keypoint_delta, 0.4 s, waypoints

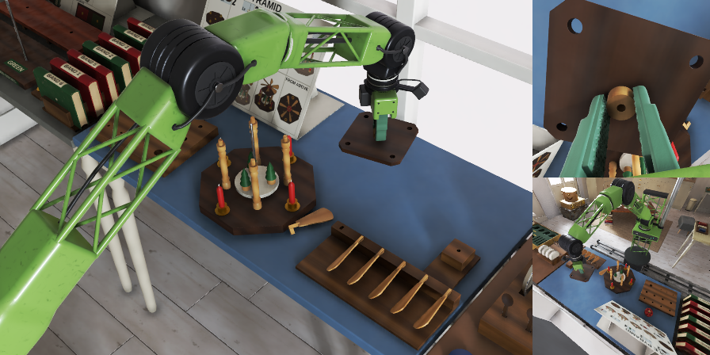R 181 1019 1208, 0 100 1, 3 1 -100, 25. Base. Camera 1950, -4 68 73, 100 6 0

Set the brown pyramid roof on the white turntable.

R402446506502501475496500523 B500500500
